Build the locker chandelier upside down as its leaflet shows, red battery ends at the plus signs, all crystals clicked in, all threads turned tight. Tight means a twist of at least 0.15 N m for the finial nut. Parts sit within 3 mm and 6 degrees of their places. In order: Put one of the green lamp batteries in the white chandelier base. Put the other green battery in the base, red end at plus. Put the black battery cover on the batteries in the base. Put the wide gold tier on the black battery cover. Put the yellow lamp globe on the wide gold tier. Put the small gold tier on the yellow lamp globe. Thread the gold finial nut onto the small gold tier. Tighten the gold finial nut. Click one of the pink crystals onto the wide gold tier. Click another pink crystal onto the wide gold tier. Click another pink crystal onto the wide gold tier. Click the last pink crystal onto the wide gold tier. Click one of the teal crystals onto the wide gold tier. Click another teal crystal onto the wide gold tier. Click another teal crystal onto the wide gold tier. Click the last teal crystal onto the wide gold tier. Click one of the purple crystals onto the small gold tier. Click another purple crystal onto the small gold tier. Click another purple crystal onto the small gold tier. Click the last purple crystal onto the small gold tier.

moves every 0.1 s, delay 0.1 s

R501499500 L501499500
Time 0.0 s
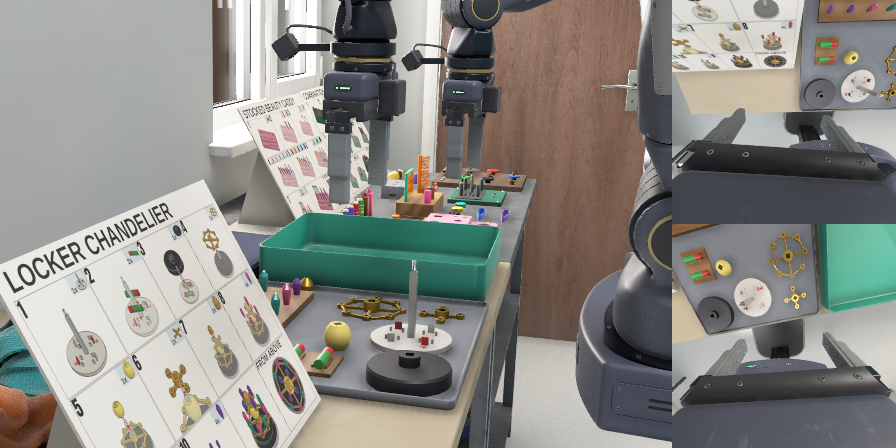C512 R547553581500600500537500593110e617467605 L507546501500600500537500593110e574468465

B500505502
B502517507
B503532514
B504547520
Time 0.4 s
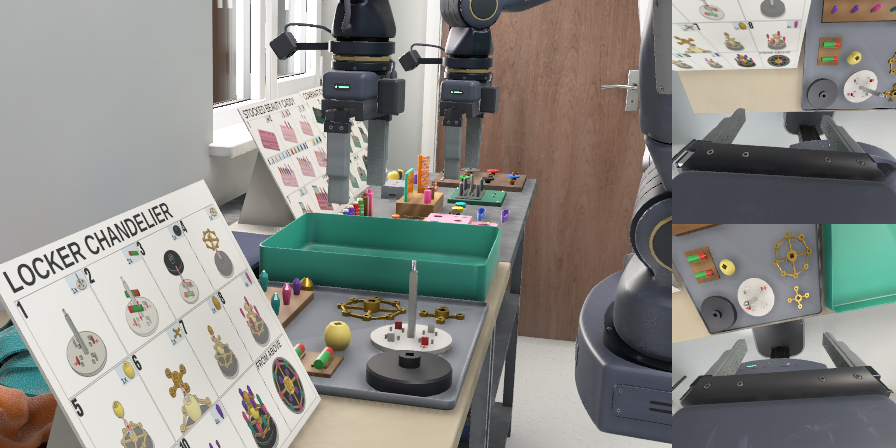C512 R545553578500600499536501593110e615467603 L506545497500600500536500593110e574468462

B504555523
B505557524
B504550522
B503540518
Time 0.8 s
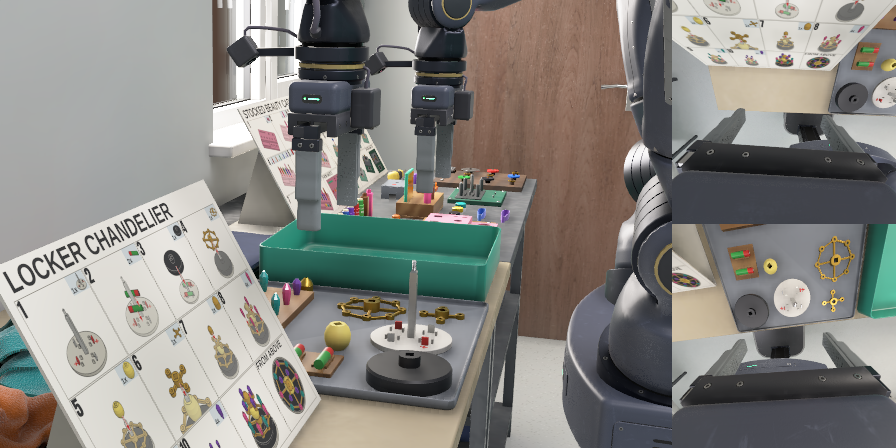C512 R532553551500600500529500596110e602467583 L498546468500600500530500596110e569468441

B502525511
hold
R502500503
hold
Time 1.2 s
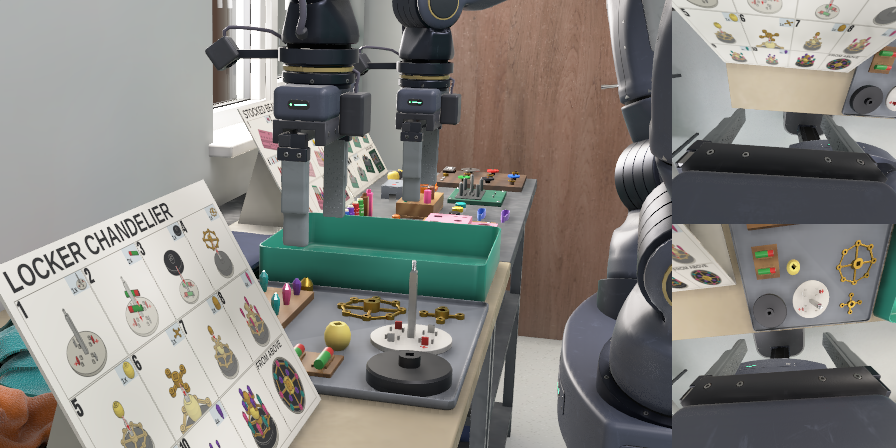C512 R528553541500600500527500596110e595467572 L496546457500600500527500596110e567468428

hold
hold
hold
hold
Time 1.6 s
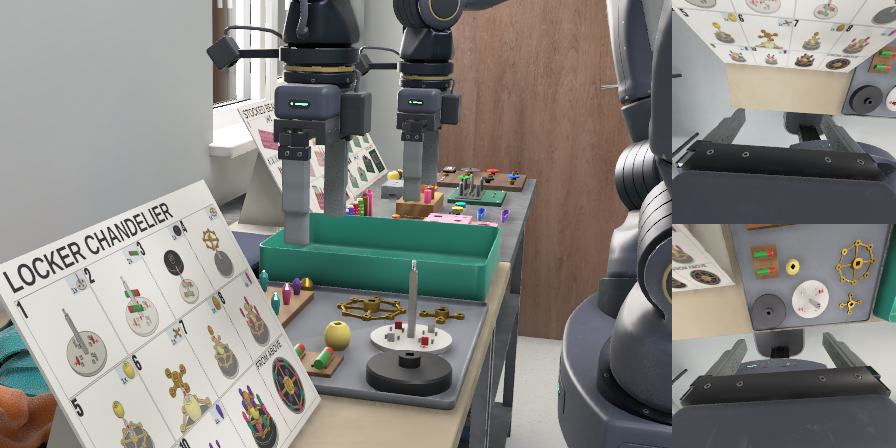C512 R528553541500600500527500596110e595467572 L496546457500600500527500596110e567468428

R501493500
R500489500500502500500
R493497500498512497500
R485512500496523493460
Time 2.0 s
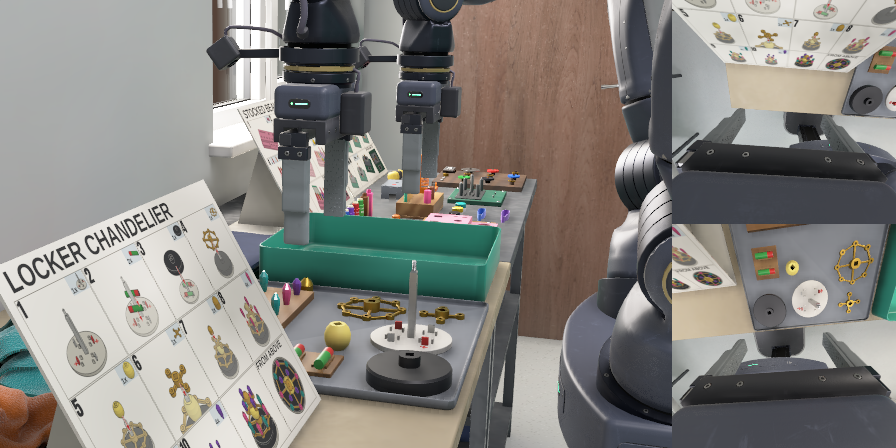C512 R528550541500600500529500596110e595467572 L496546457500600500527500596110e567468428

R477529499494533490460
R474538498493537490460
R473543498491539490500
R472544497489539492460
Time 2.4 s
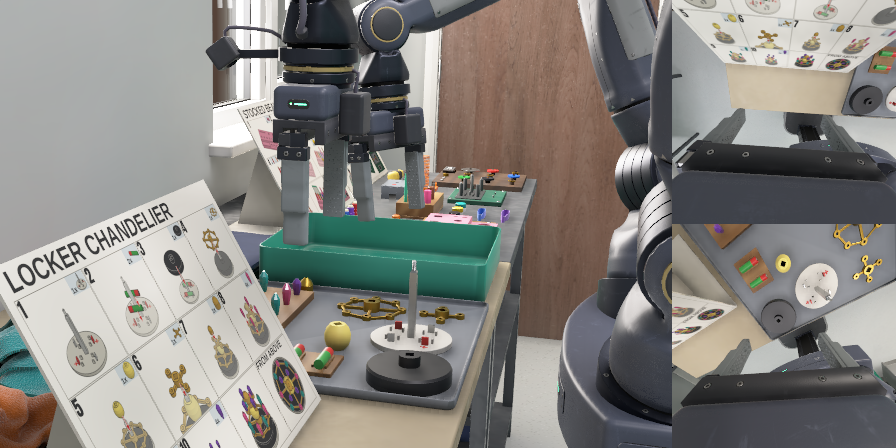C512 R518562540512599489570500572090e581470569 L496546457500600500527500596110e567468428

R471543497488539495460
R470543497488539496460
R473544498488537498460
R476546498488536499460
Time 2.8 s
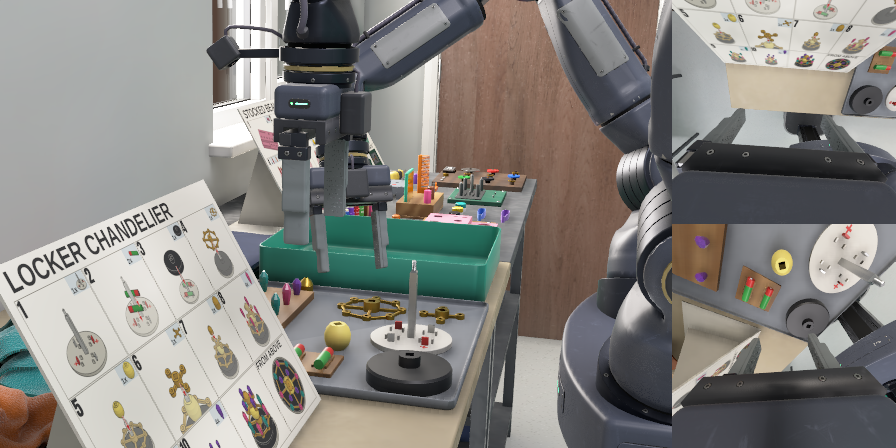C512 R506581538509594467597499525060e565479570 L496546457500600500527500596110e567468428

R482546499489532501473
R488542499491527502500
R494532499494519502500
R498521499496512502500
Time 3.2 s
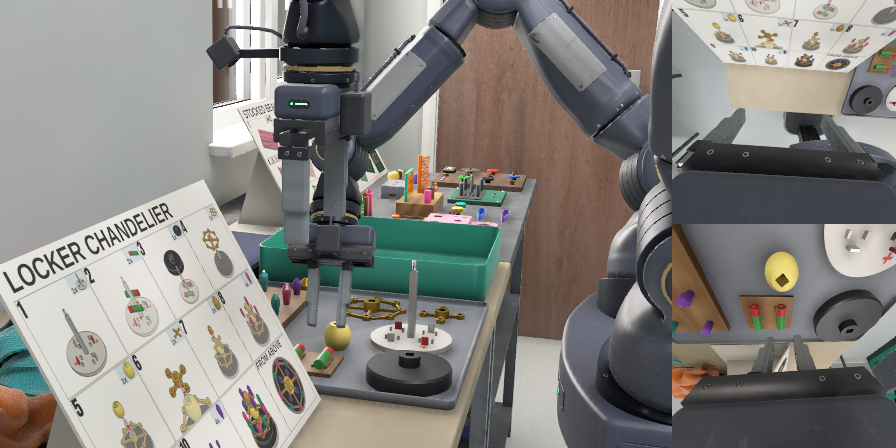C512 R499599538492588453598499482026e555488575 L496546457500600500527500596110e567468428

R500509500
hold
hold
hold
hold
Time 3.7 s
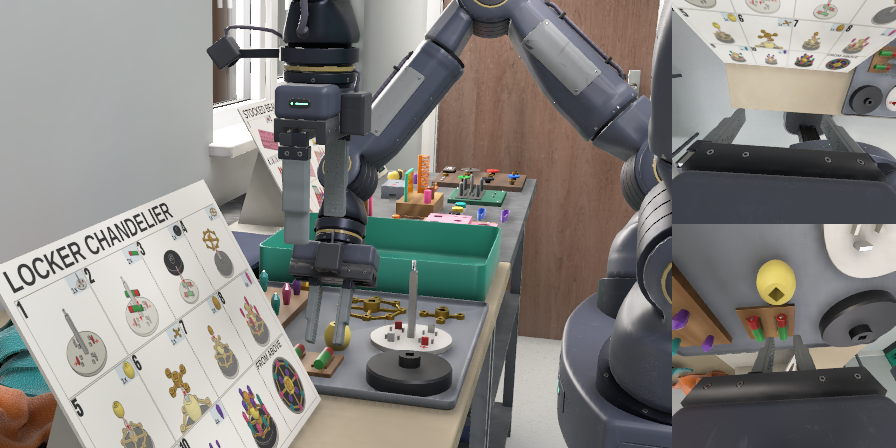C512 R498603538488587452597500476026e554491578 L496546457500600500527500596110e567468428

hold
hold
R501498499
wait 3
R501505500500501500500
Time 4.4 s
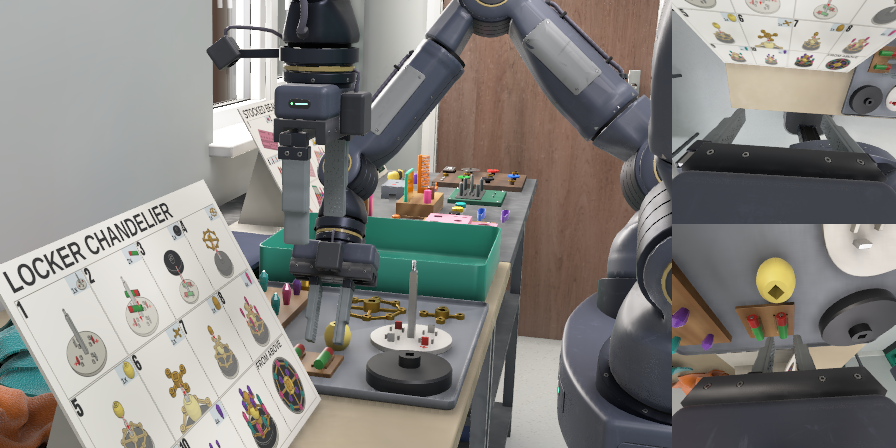C512 R498603537488587452597500476026e554491578 L496546457500600500527500596110e567468428

R501509500500502500500
R501512500
R501511500
R501507500
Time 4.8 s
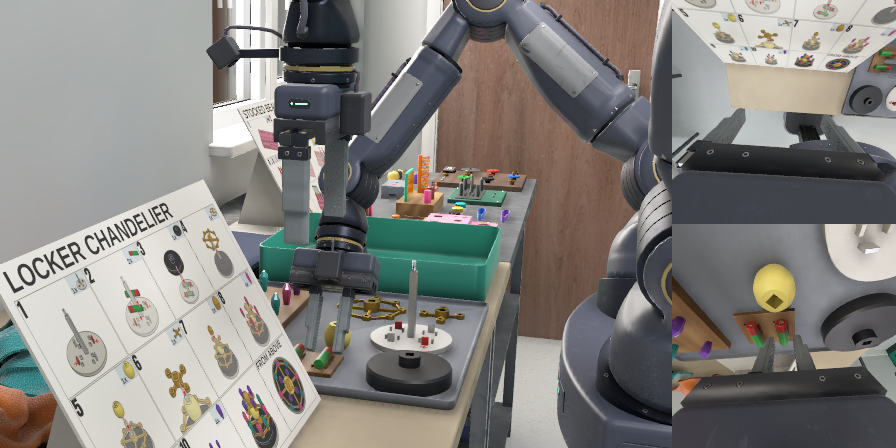C512 R498607537487587452597500474026e552493578 L496546457500600500527500596110e567468428

hold
hold
R501499500500500500474
hold
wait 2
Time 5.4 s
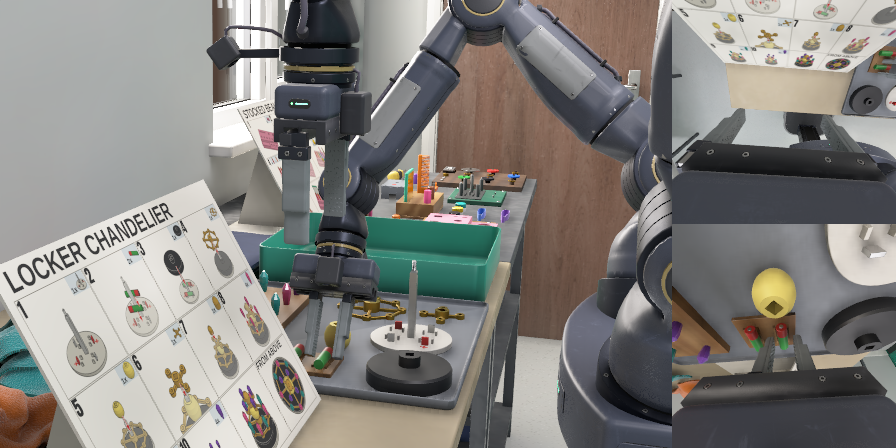C512 R498608537487587452597500474024e551494578 L496546457500600500527500596110e567468428

hold
hold
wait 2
R501493500
R501485500
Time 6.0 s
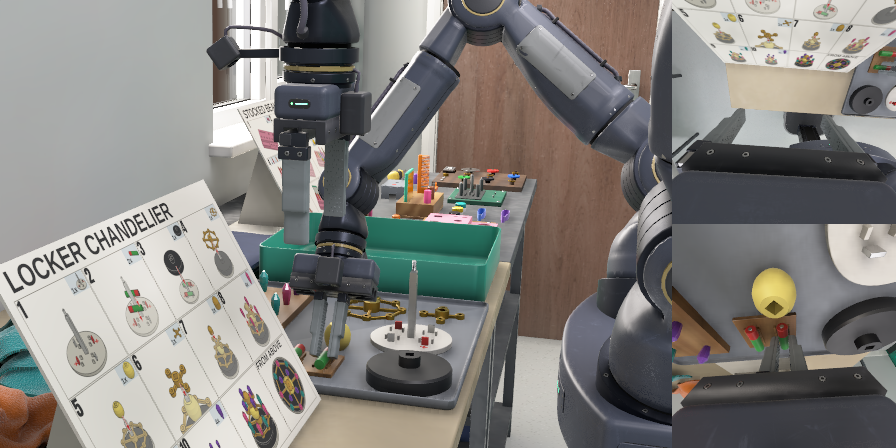C512 R498608537487587452597500474013e551494578 L496546457500600500527500596110e567468428

R501471501
R504462504
R514462515499500498500
R525470527498500495500
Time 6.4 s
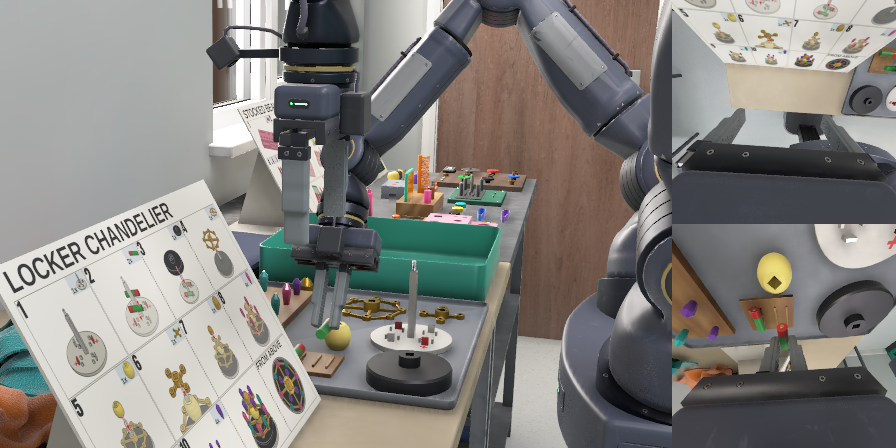C512 R499595539487587452597500474013e557488577 L496546457500600500527500596110e567468428

R531482537498500493500
R534491541498500493500
R536502539498500493500
R535510535498500494500
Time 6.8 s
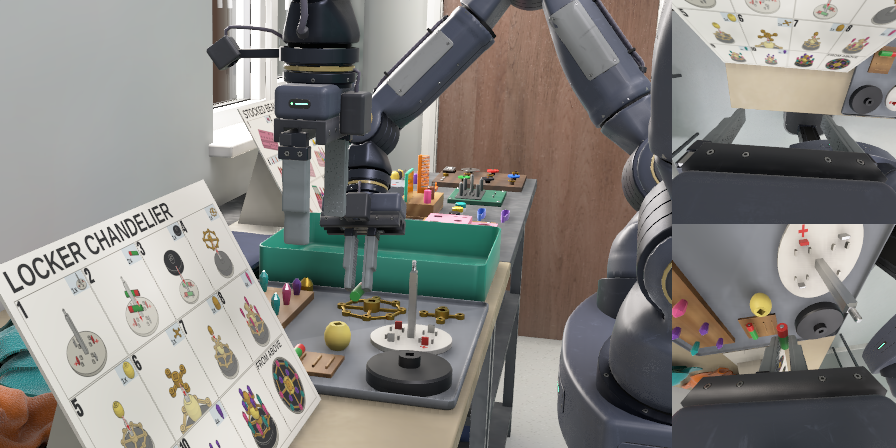C512 R511589554494586450596491474013e568482582 L496546457500600500527500596110e567468428

R530522526499500495500
R524531515
R516529506500500498500
R508520501
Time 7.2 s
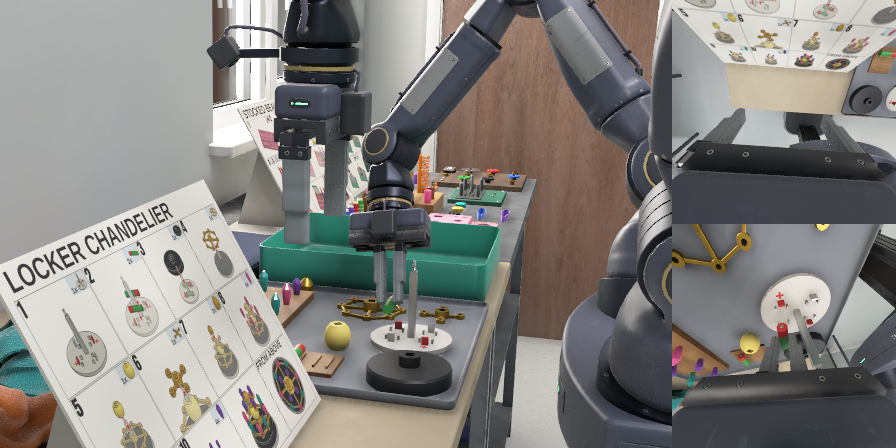C512 R522599564500586448595485474013e569484588 L496546457500600500527500596110e567468428

R503509499
hold
R501499500
hold
R501500500
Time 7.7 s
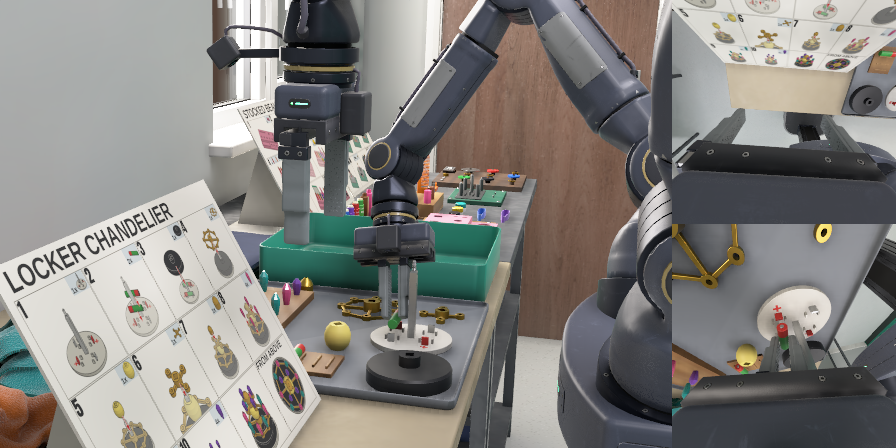C512 R523603564500586449595484474013e566487590 L496546457500600500527500596110e567468428

R501502499
R500504499
R500504499
R500503499499500501500
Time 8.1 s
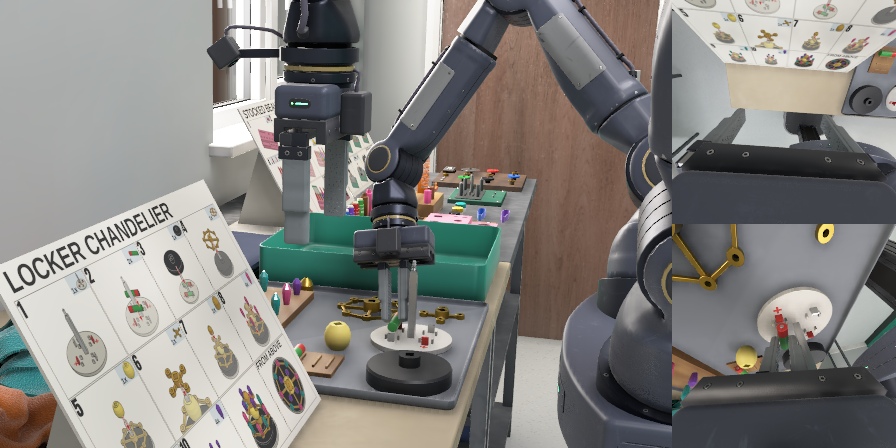C512 R523604563500586449595484474013e566488590 L496546457500600500527500596110e567468428

R501503498
R501504499
R501505500
R501506500
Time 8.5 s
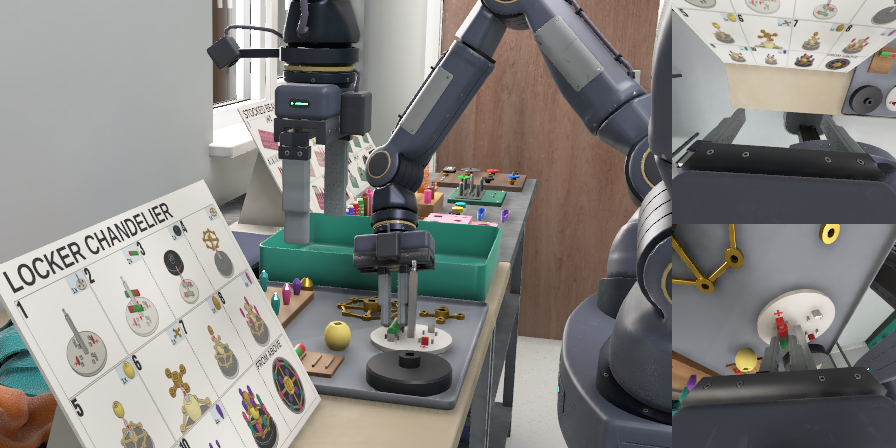C512 R523606563500585448595484474013e565489591 L496546457500600500527500596110e567468428

R501504500
hold
hold
R501500500500500500510
R501499501500500500503
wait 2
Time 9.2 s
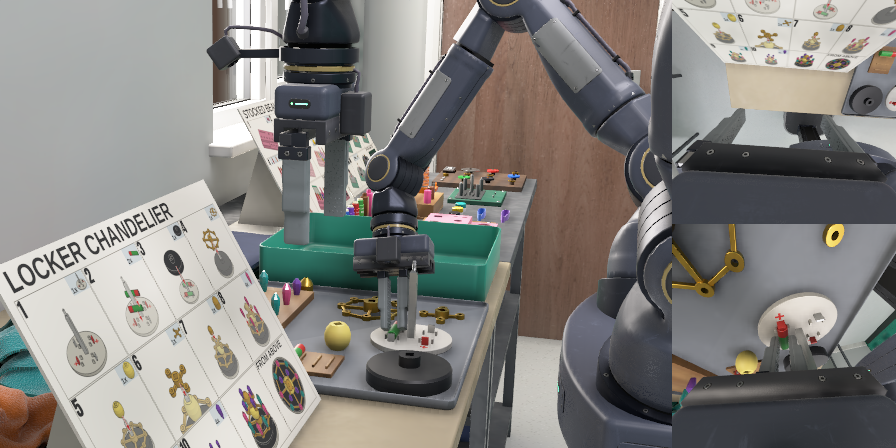C512 R523607563500585448595484474013e564490592 L496546457500600500527500596110e567468428

hold
hold
hold
R501493499
R500485499
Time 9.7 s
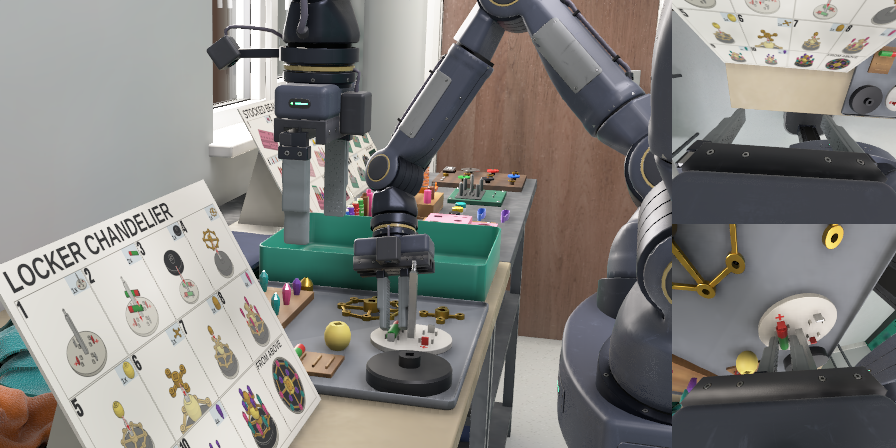C512 R523607564500585448595484474016e564490592 L496546457500600500527500596110e567468428

R498472498
R493465495501500501500
R479472486501500503500
R466487477501500504510
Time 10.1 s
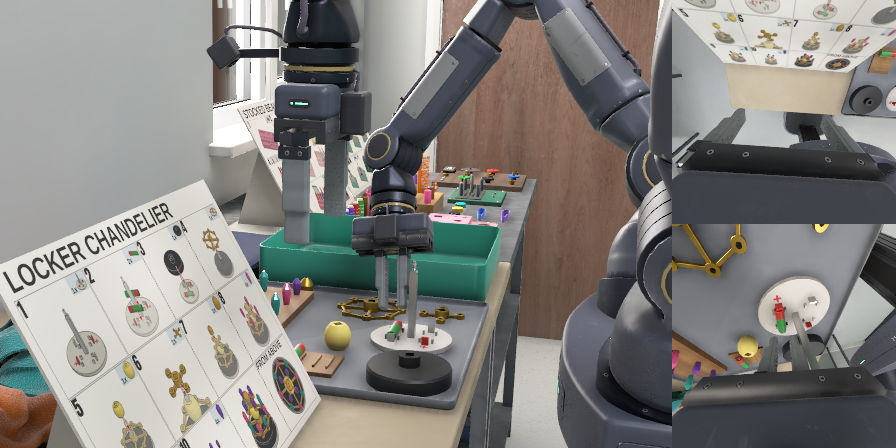C512 R521597563499585448595485474016e569484588 L496546457500600500527500596110e567468428

R457497472502500505500
R455500471502500506500
R455501470502500506500
R457503472502501506500
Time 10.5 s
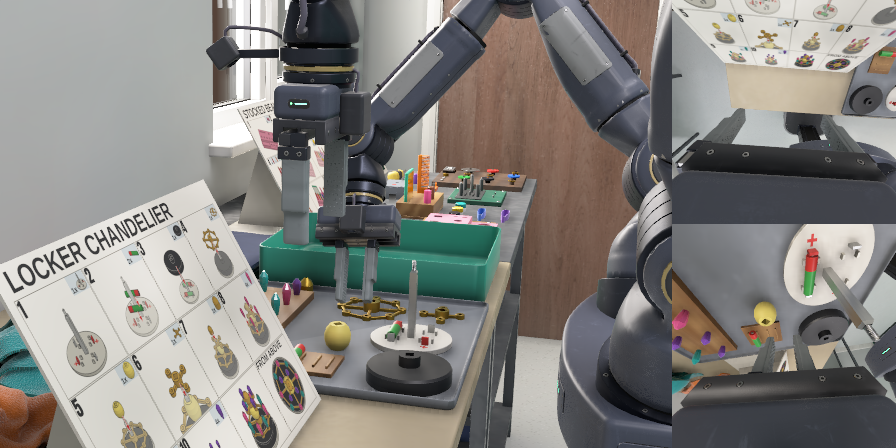C512 R506594552493586450596492474026e563485582 L496546457500600500527500596110e567468428

R462511475502501505500
R470519481501500504500
R483521489500500503500
R494517497
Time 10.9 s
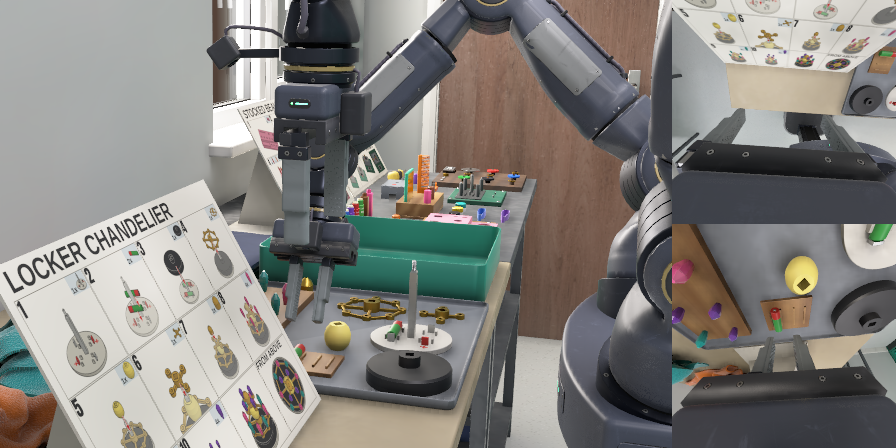C512 R490598541488587452596499473026e552492576 L496546457500600500527500596110e567468428

R500509501
R501503501
hold
hold
